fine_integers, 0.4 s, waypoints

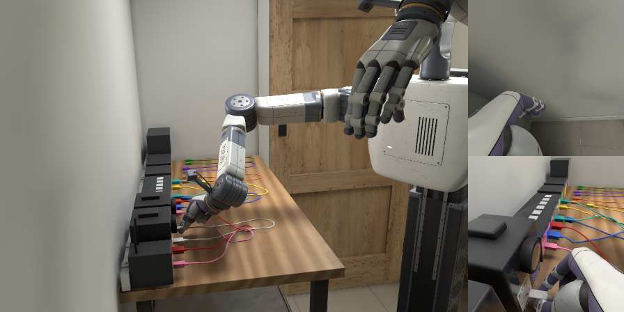R 581 -416 38, 50 -35 -79, -56 -83 1, 1, tips 14 34 124, 16 55 126, 7 45 63, -10 43 56, -22 42 51. L 600 171 433, 0 0 -100, -100 0 0, 96, tips 15 12 123, 21 -106 124, 4 -106 125, -13 -107 122, -28 -104 102. Base. Camera 1104 463 551, -61 -74 -29, -77 64 -2
58080,-41576,3832,26791,-8192,9122,108,1430,3390,12405,1606,5523,12587,673,4475,6288,-979,4311,5603,-2181,4152,5055,59990,17130,43327,22215,-22211,27,9600,1508,1200,12308,2108,-10565,12424,400,-10619,12530,-1252,-10691,12154,-2812,-10437,10222,0,0,0

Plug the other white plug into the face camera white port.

59058,-42084,3637,26780,-8195,9185,0,2101,6264,11209,2120,2680,11122,670,4425,6319,-1000,4252,5585,-2130,4113,5092,60160,17026,43256,22212,-22208,2,9600,1508,1200,12308,2108,-10565,12424,400,-10619,12530,-1252,-10691,12154,-2812,-10437,10222,16,-9,1
